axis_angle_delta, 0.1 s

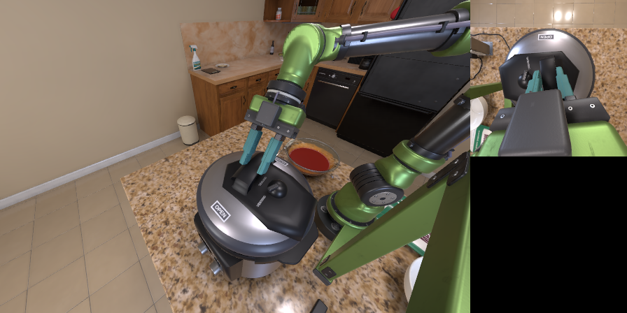R 190 269 326, -8 54 -84, 98 20 3, 32. Camera 43 446 552, 56 -48 -68, -65 -76 0

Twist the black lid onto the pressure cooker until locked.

position: 0.3 0.0 -0.1; rotation: -0.17 0.98 -0.05 1.5; gripper: 0.0
